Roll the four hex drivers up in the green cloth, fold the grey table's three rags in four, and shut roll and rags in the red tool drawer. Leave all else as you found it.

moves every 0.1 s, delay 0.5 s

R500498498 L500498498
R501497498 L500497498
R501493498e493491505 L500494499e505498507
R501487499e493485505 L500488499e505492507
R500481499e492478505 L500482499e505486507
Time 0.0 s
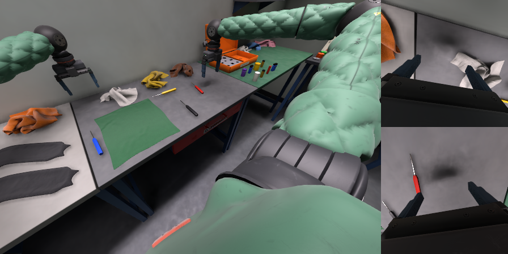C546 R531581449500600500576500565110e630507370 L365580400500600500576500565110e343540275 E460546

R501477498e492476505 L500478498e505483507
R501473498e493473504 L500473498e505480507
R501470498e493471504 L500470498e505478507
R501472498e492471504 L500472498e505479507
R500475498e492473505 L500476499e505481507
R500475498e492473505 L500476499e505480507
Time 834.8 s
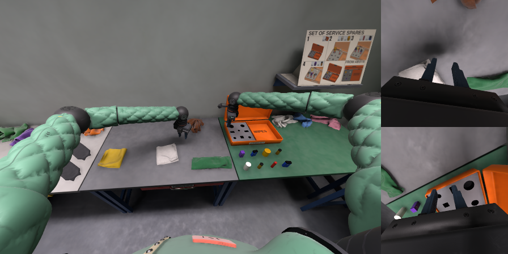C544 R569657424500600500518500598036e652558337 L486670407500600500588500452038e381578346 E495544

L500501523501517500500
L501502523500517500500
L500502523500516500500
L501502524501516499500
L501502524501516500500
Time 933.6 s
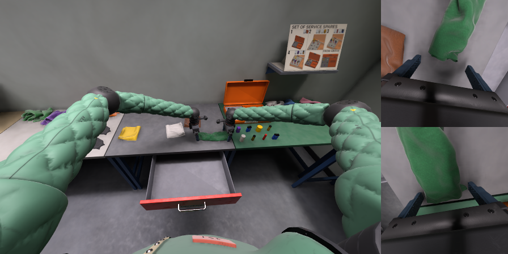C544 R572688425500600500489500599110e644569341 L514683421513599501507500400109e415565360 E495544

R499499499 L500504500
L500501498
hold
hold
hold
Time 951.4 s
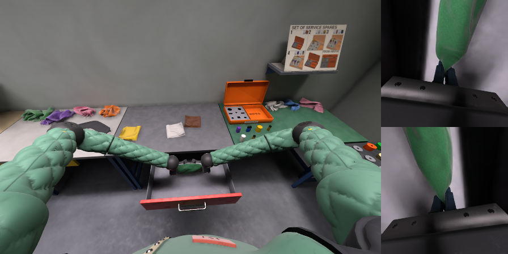C544 R526720373498595530494470595007e630597344 L470720369498595531506531405005e372591338 E495544

R499507506501500500500 L499507507502500500500
R499507507502500500500 L499507507
R499507508 L499507507502500500500
R499506507502499500500 L499506507
R498503506 L500504505
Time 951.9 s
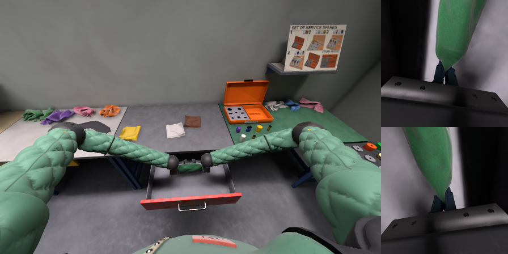C544 R526722374498595531494469595007e629598344 L470722371498595531506531405005e373593338 E495544

R499501504501500500500 L500501504501500500500
hold
hold
hold
hold
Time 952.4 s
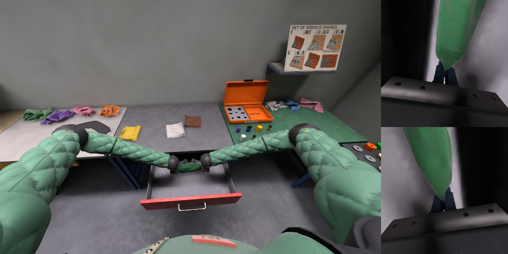C544 R526726378498594533493467594007e627600344 L470726374498594533506534406005e375595337 E495544

R499500499 L500500500
hold
R499501500 L500501499
R500501500500500500506 L500501499500500500510
L499500499500500500507
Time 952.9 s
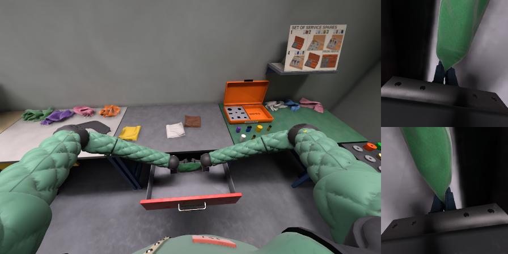C544 R525726379498594534494466594007e627600344 L470726375498594534506534406005e375596338 E495544

hold
hold
R499498499500500500497 L500499499500500500497
hold
hold
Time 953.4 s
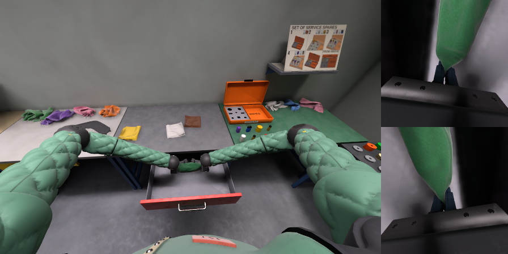C544 R525728379498594534494466594008e627601344 L470727376497594534506534406011e375596338 E495544

R500499499
R500499499501500500514 L500498499500500500514
R500498499
R500497499500500500521 L500498499501500500524
L499497499
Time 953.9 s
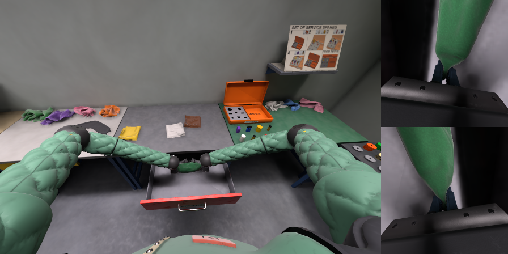C544 R525727379498594534494466594010e627601344 L470727376497594534506534406009e375596338 E495544

R500497499500500500506 L498497499500500500506
R501496499 L497497499e503496503
R502496499 L497497499
R503495499 L497494499
R504493498 L495493498
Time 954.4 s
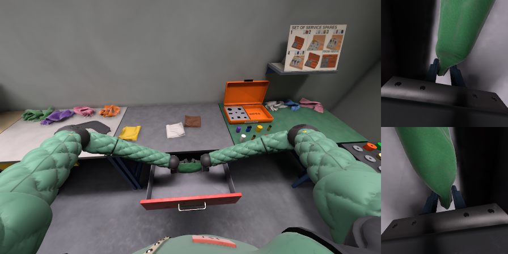C544 R525727379498594534494466594035e627601344 L470727376497594534506535406033e375596337 E495544

R505488498 L494489497
R506485496 L494486495
R506481495e506488502 L495480493
R505477493 L495477492
R504473492 L496473491
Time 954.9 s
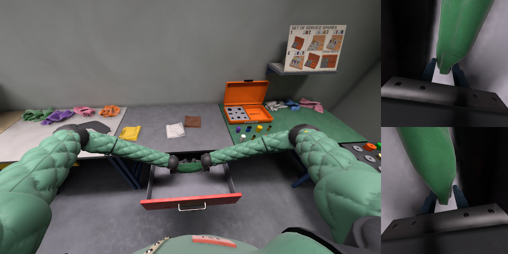C544 R526726379498594534494466594041e629600343 L469726375497594534506534406040e374594338 E495544

R504471490 L497472490e492484501
R502474490 L498474490e493485501
R502479492 L499479492e495488501
R501488495 L499488494e498494501
hold
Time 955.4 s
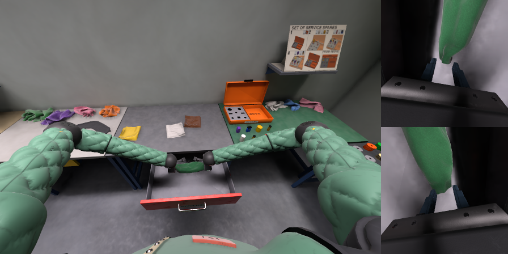C544 R530716377498594534494466594041e634593342 L466715372497594534506534406040e368588336 E495544

R499499499
hold
hold
hold
R500493496 L499494497
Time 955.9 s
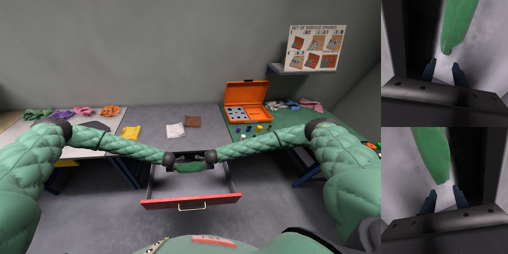C544 R531707374498594534494466594041e638589342 L466707369497594534506534406040e365583337 E495544

R502487494 L499487494
R503476491500501500500 L500476491500499499500
R504467488499502500500e509483499 L500467488499499499503
R503461488499502501500e510478500 L498461488499498499500
R501458491499502501503 L496458490499497499500
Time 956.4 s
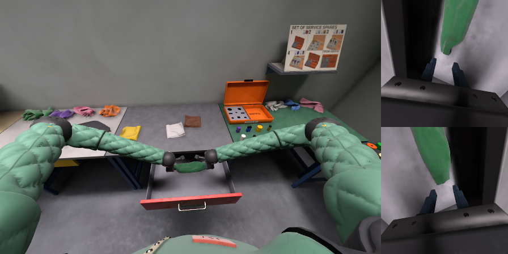C544 R530707374498594534494466594041e638589341 L466707369497594534506534406040e365583336 E495544

R499460496498505501500 L493460495498494498500e487477496
R496461501496508502500 L489462501497491497500e486477494
R493463508496511503500 L482464507496488496500e480476489
R489467512496513503500 L476467511496486496500
R485472516495514503500 L472472515496485496500
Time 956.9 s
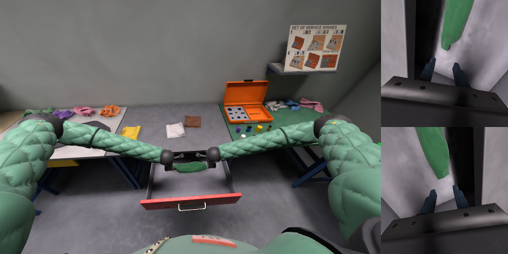C544 R532693369497594533496467594041e645580340 L465693365498594533509533406043e358574334 E495544

R483477518495514503500 L470478516496485495500
R482484518496513503500 L470485517496485496500
R481490519497513503500 L471490518497485497500
R479494520496514503500 L471493520497484497500e490496490
R477494522496515502500 L471494521497484497500e492495492
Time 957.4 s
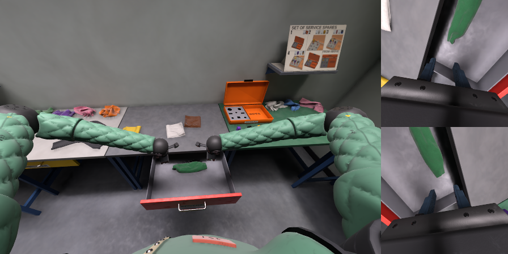C544 R529675373498596528514473595044e644574342 L457674368498596527529527408043e348563327 E495544

R474494523497515502500 L470494524497484497500
R471495524497514502500e466505520 L469495525497485497500
R469496525497514502500 L469496525497485497500
R468495527497514502500 L470495526497484498500
R467496526497514502500 L471496526497484498500
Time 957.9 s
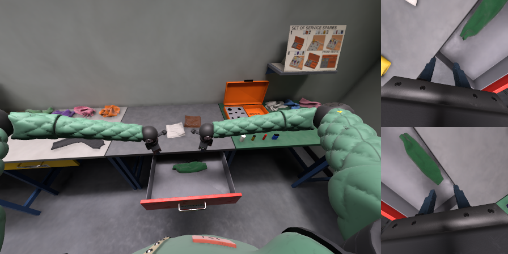C544 R519669383499598520538482591044e636575348 L442669378498598521554518418043e339559319 E495544

R467497527497514503500 L471496527497485498500
R467498527497515503500e460509516 L472497527497485497500e504502503
R468498527497515502500 L473498527497484497500e505501506
R467497527497515502500 L473498527498484498500
R469500525498514501500 L475499526498485500500
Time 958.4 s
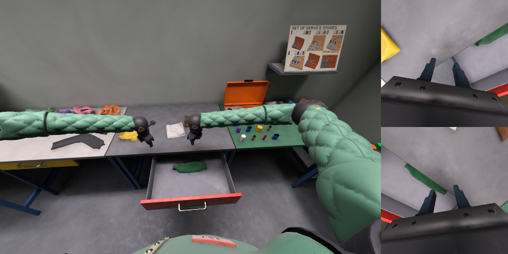C544 R504667396501599514561489579044e619578357 L427667391498599514576511436043e336559315 E495544

R469502525499514500500 L476501526498486500500
R469503526499514500500 L477504526498486500500
R468506527498514500500 L475507527498486501500
R468509526498514500500e446511507 L476508527498486501500e518510518
R466511526499514500500 L477509528498485501500e520510520
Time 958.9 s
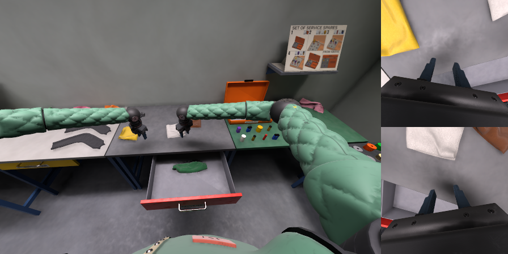C544 R487667410500600508580495560044e601581364 L412667405499600508591504459043e336559314 E495544

R466511527499514500500 L478510528498485501500
R469511524499513500500 L480511525499487501500
R474509520499512500500 L484509521499489500500
R481506514500508500500 L488506515499492500500
R489503508500505500500 L494503508500495501500
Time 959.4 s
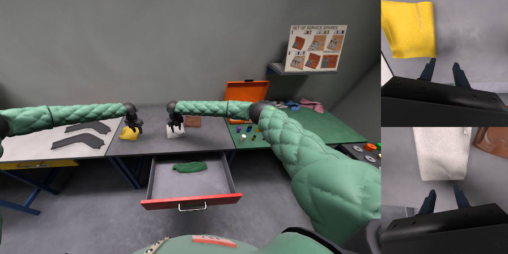C544 R470671424502600503592497539044e578585367 L400671419497600503598503483043e342562319 E495544

R496501503 L498500502
hold
L500498499500500500500
R501498499
hold
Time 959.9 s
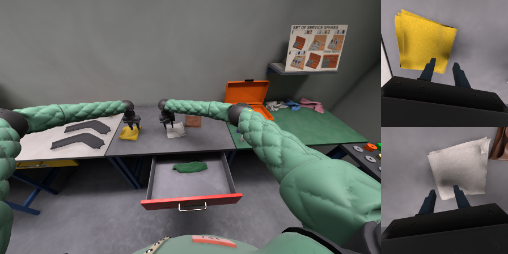C544 R457676435503600500598497520044e559589367 L391676430497600499600503502043e348566324 E495544

hold
hold
R502498499 L502497499
R503498499 L503497499
hold
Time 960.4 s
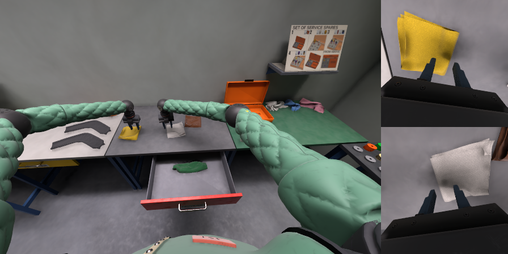C544 R456676436503600500598497519044e558589367 L390676431497600500600504503043e347566324 E495544

hold
hold
R500500499 L501501499
R500503500500500499500 L501504499
R500509500 L502508499500500501500
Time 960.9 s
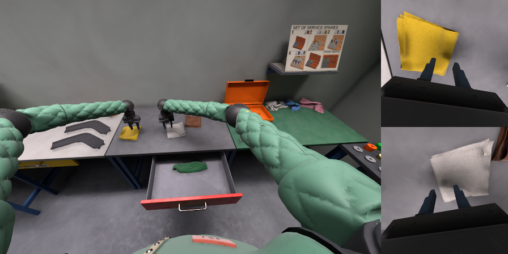C544 R456676436503600500598497519044e558589367 L391676431496600500600504503043e348566324 E495544

R499513501501500498500e476507496 L502512499500501502500e517511512
R500515501501500498500e475508495 L502515499500501503500
R500513501501500498500e475508495 L502514500
R501513499 L501512499
R500511499 L501510498500500501500
R501508499 L501508498
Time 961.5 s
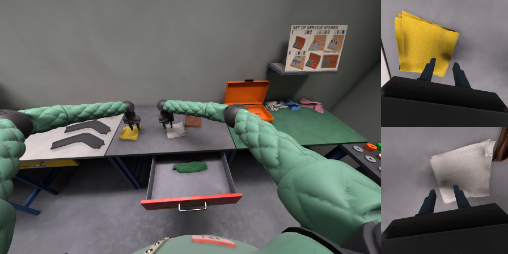C544 R456679436504600500598496519044e556591366 L391679431496600500600504503043e349568325 E495544

R502507499 L501507499
R502505499 L501505499
R501503499 L501502499
R501503499 L501502499
hold
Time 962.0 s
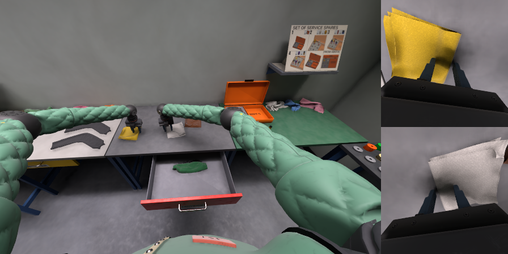C544 R455687436507600501598493519044e552594365 L391687431493600499600507502043e352571327 E495544

hold
hold
hold
hold
R502503499500500499497 L500502499500500500497
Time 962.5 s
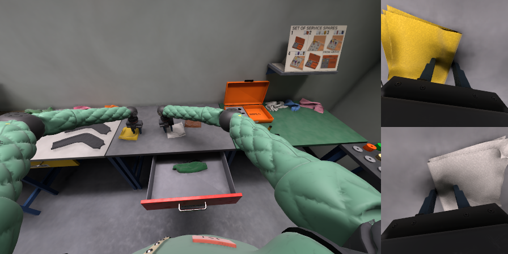C544 R455689437506600501598494519043e551595365 L391689432493600500600507503042e352572328 E495544

R502503499500500499493 L500502499500500500493
R503503499 L499502499
R504503499500500500493 L499502499500500501495
R505503499 L498502499
R505502499500500500493 L499502498500500500495
R505502500 L498502498
R504503499500500500496 L499502498500500500496
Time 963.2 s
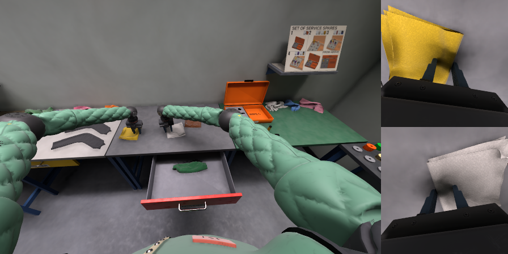C544 R455689438507600501598493519037e550595365 L391689432494600499600506503036e352573328 E495544

L498502498
R504503499500500500495 L499502498500500500495
L498502498
R504503499500500501495 L499502498500500500493
R504503499 L498502498
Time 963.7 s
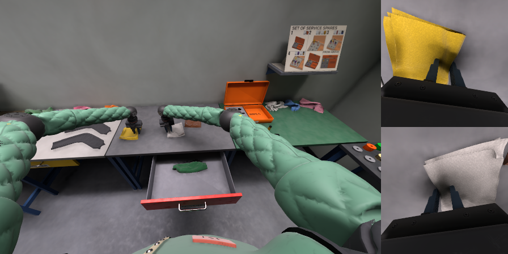C544 R457689438507600501598493519024e551595365 L390689432493600500600507503024e352572328 E495544

R504503499500500500495 L498502498500501500494
R504503499 L498502498
R503503499500500500496 L498502498500500500494
R504503499 L498502498
R504503499500500500494 L498502498
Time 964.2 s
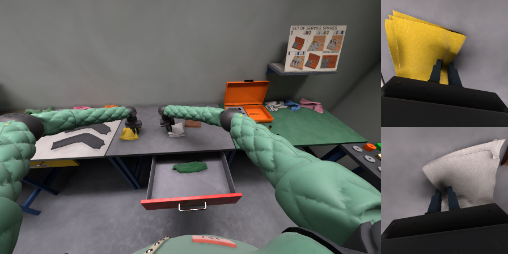C544 R457689438507600501598493519016e552595366 L389689432493600500600507503017e352572328 E495544

R505503499500500500494 L498502498
L498502498500500500494
R504503499 L498502498
R504503499 L498502498
R504503499500500500490
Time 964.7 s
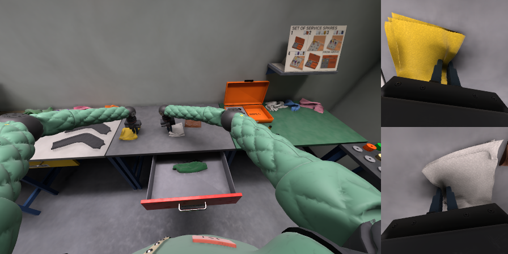C544 R458688438507600502598493519006e553595366 L388689432493600500600507502013e351572327 E495544

hold
hold
hold
hold
R503501498 L500501498
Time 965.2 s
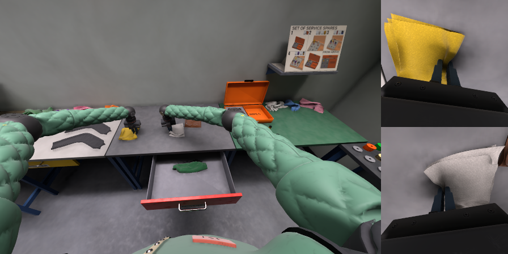C544 R459688438507600502598493519004e554595366 L387688432493600500600507502012e351572327 E495544

R503499498 L500499498
R502495499499500501500 L500494498500500499500
R501490499499500502500 L500490498500499498500
R501485499500500503500 L500485499500499498500
R502482498500500503500e497495502 L500482499500499498500e504498504
R503482498 L501480498500500498500e504497505
R502482498499500502500 L500481498500499498500
R502483499499501502500 L499483498500499498500
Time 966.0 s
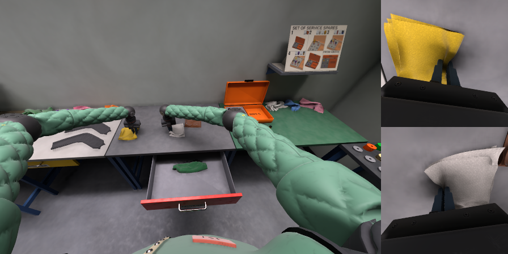C544 R460687438506600501598494519004e556594365 L387687431494600500600506502011e349572325 E495544

R502482500 L498483500
R502484500500501501500 L498484500500500499500
R502487499500500501500 L499486499500500499500
R502490499500500502500 L499489498500499499500
R501493498 L500493498
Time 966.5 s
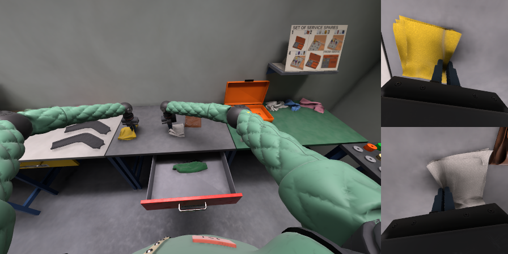C544 R460679437502600500598498519004e561590367 L387679431498600500600502504011e346567323 E495544

R502496499
L501498499
hold
L501498499
hold
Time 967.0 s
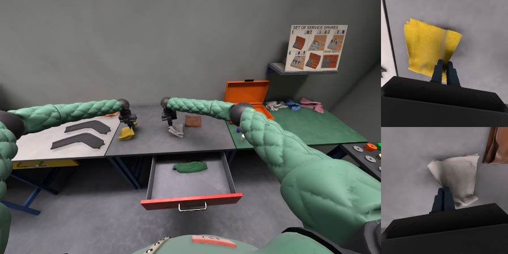C544 R461673438500600500598500517004e564588367 L385673431500600500600500505011e344565321 E495544

hold
R501496499 L501496499
R501493499 L501493499
R501487499500501500500 L501487499
R501483498 L501482499e506497506
R501477498500501500500 L501476498500499500500e505494506
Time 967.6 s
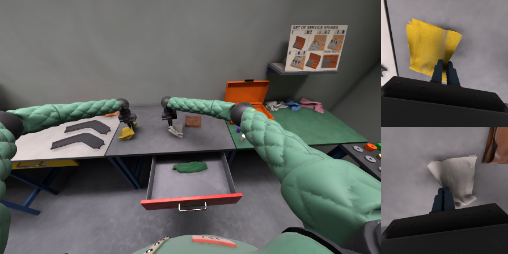C544 R461673438500600500598500517004e564588367 L385673431500600500600500505011e344565321 E495544

R502473498500501500500 L502473498e504493505
R502473498500502500500 L503473497
R502475496e494491503 L503474497
R503476495500501500500e495490503 L503475497500499500500
R506476493500501500500 L504477494
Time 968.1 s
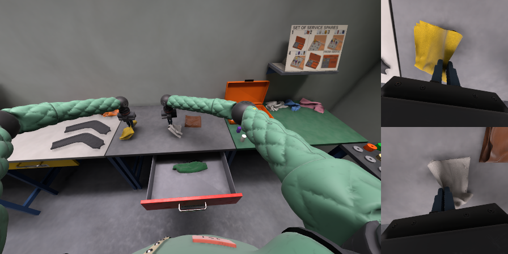C544 R461667437500600500599500516004e566586368 L385667431500600500600500506011e343562320 E495544

R510478488 L508477489
R514477483499501500500 L512477484
R518480478 L515480480
R520483476500501500500 L515483478e498496498
R521489476500501500500e519499498 L517488478e501497499
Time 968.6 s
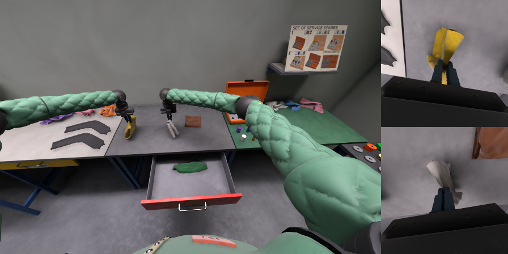C544 R462655436500600500599500514004e570579370 L386655430500600500600500507011e340556318 E495544

R520494477e518500497 L517494478e502500500
R520497477e518502496 L517497478
R522499477499501500500e519505495 L518498478
R523498476e521504494 L521497477
R525498475 L523497475
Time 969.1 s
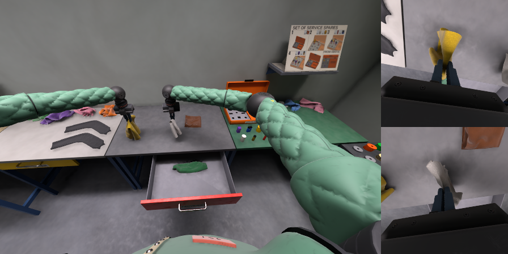C544 R470646426500600501599500512004e584575369 L393646420500600500600500507011e335551313 E495544

R526498474 L523497474
R527498474500501500500 L523497473
R527498474 L524498474
R528498474 L525499473e503502504
R528498474 L525498473e504501505
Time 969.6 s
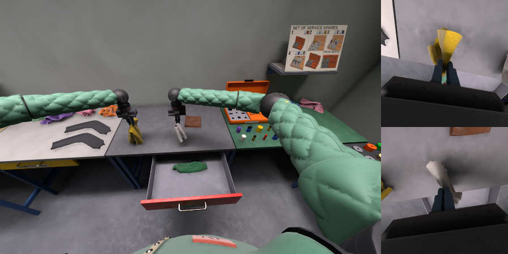C544 R481646414500600500599500511004e598575366 L402646409500600500600500507011e333550310 E495544

R528499473500501500500 L525498473e504502505
R528499473 L525499472e504503506
R527499473499501500500e523503489 L524499473
R527499474e524501488 L524498473
R527497474e525497486 L524496473
